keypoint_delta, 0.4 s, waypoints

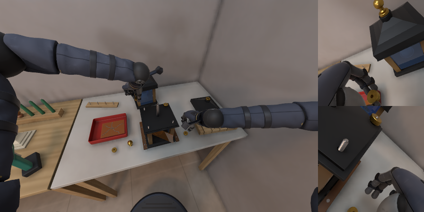R 157 504 351, 1 100 3, -30 -3 95, 34, tips 15 22 124, 24 71 125, 6 71 125, -10 40 66, -21 39 59. L -118 378 441, 0 100 0, 59 0 -81, 18, tips 15 -32 124, 24 -64 124, 6 -64 125, -10 -43 56, -22 -42 51. Base. Head 0 45. Camera 590, 0 70 71, 100 0 0

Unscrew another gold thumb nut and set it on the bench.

R472417520478499498531500492t500500500i500501500m500499500r500500500l500500500 L480533519480499508523499493t501478492i498509497m500510496r500500500l500500500 B500500500 E500500
